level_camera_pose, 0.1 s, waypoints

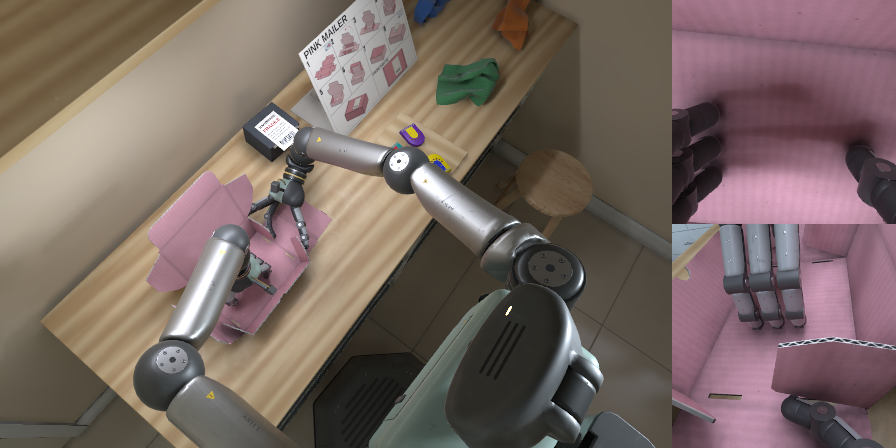R -108 1135 468, -34 41 -85, -90 11 42, 126, tips 0 -93 134, 23 94 136, 0 102 130, -23 4 144. L -167 1159 336, 1 100 1, -56 2 -83, 80, tips 0 49 145, 23 -48 147, 0 -48 147, -23 -48 147. Base. Camera 1999, 5 91 40, 100 -5 0
R473784367466541415410511542126t500500500i500500500m500500500r500500500 L458790334501600501444502417080t500500500i500500500m500500500r500500500 B500500500

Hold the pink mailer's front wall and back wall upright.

R475784365465541416410512543126i500499500m500499500r500501500 L458792334501600501443501418079t500498501i500502500m500499500r500498500 B500500501
